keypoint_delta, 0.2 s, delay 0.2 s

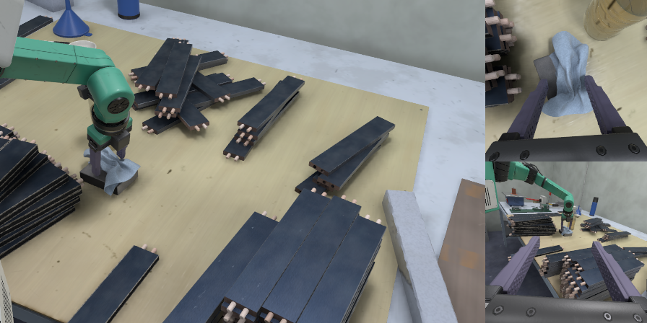R 126 463 282, -54 7 84, 84 -4 55, 80. L -232 704 877, -16 94 31, 64 -14 76, 56. Camera 755, 5 61 79, 100 -8 0

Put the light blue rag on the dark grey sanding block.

R500500500500500499500500499 L508452483515497520485504484
